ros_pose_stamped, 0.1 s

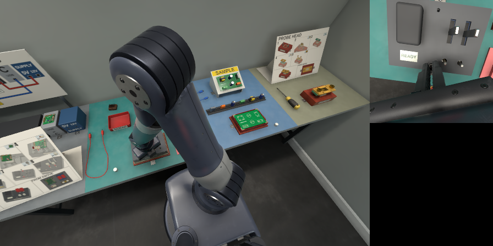R 309 217 59, 13 5 -99, 42 -91 0, 8. Base. Head -17 57. Camera 7 133 732, 52 -16 -84, -30 -95 0
pose: {position: {x: 0.3094, y: 0.2175, z: 0.0592}, orientation: {x: -0.975, y: -0.212, z: -0.068, w: 0.013}}
gripper: {position: 0.0077}
base: {forward: 0.0000, left: 0.0000, turn_left: 0.000}
head: {pan: -0.303, tilt: 0.994}

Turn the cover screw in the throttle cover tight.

pose: {position: {x: 0.3096, y: 0.2190, z: 0.0578}, orientation: {x: -0.994, y: -0.086, z: -0.070, w: 0.006}}
gripper: {position: 0.0000}
